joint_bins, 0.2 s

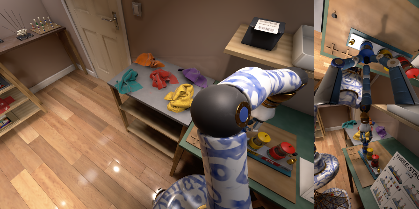R joints -64 39 -84 106 40 73 65, 469 25 170, 0 -1 -100, -11 -99 1, 21, tips 0 -19 146, 16 9 146, -16 9 146. Torso joints 464. Base. Camera 4 192 683, 53 34 -78, 54 -84 0

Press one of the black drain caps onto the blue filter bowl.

127 127 126 125 126 132 130 40 128 128 128 128 128 128 128 128 128 128 128 128 128
